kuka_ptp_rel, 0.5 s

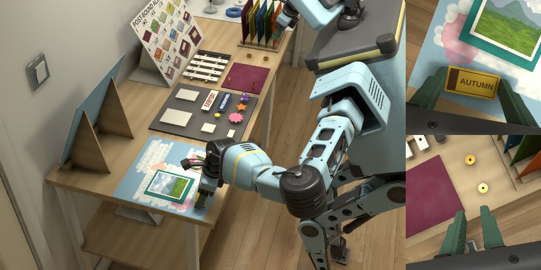R joints 84 81 -50 138 72 -89 -117, 413 -360 146, 36 -6 -93, -16 -99 1, 20. L joints 77 89 -69 123 63 -63 -125, 417 449 17, 30 7 -95, 23 -97 0, 69. Torso joints 390. Base. Camera 25 1365 1144, 29 -69 -66, -93 -38 -1

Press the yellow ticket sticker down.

L: PTP_REL {A1 0.09, A2 -0.14, A3 0.11, A4 -0.32, A5 0.65, A6 -0.33, A7 -0.47}
L: GRIP(84.2)
